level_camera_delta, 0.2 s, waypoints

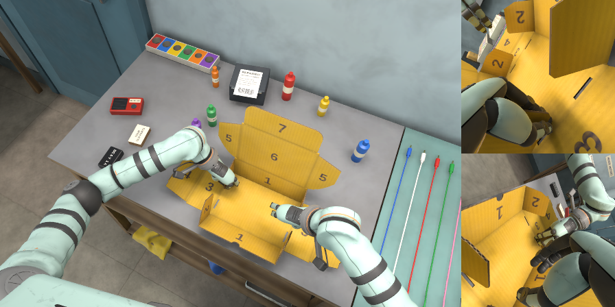R 134 792 290, 15 94 31, -89 -1 45, 31, tips 13 18 104, 18 61 105, 3 62 105. L -20 886 423, 7 99 13, -88 0 48, 0, tips 13 -34 103, 18 -42 106, 3 -43 104. Base. Camera 903, -1 86 51, 100 1 0

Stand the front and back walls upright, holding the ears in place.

R510520480501500499493t500500501i500499500m500499500 L500504501500500500500t505477488i498520490m501506497 B500500500
